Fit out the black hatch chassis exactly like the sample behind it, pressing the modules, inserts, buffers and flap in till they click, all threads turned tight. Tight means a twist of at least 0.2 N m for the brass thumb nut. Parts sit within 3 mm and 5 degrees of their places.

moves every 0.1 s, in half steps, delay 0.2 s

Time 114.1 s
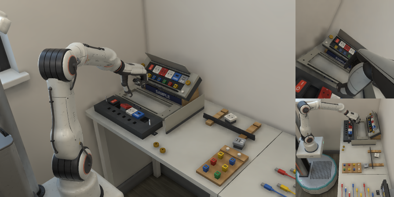C531 R476699598510599509575487565040t522524676i521609678m509561606r486557594l469555585e421602475

R621498446496506502500
R618498449496508502500
R621498452499508502500
R623498453499508502500
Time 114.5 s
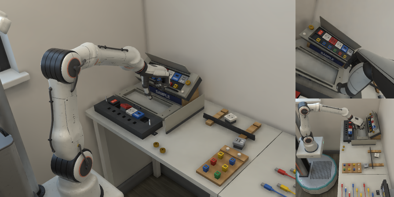C531 R503699587507600506578491562040t522524676i521609678m509561606r486557594l469555585e425603475

R626500456496508502500
R623500459496508502500
R626504462497508500500
R625508463497508500500
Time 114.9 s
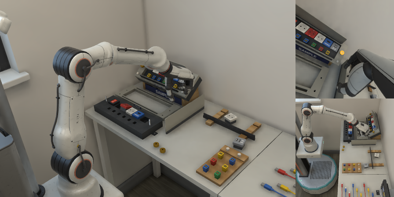C531 R527699579504600503581495559040t521524676i521609678m509561606r486557594l469555585e434605480

R625512466497506500500
R625516469499506502500
R626524472499506502500
R616530476498506499500
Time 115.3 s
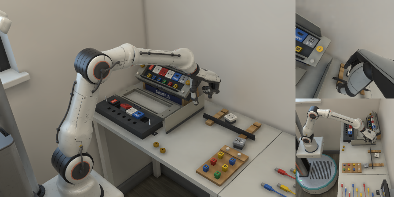C531 R558702571501600501584499555040t521524676i521609678m509561606r486557594l469555585e450612487

R595534482498506499500
R571534488
R546532493500502497500
R523528498
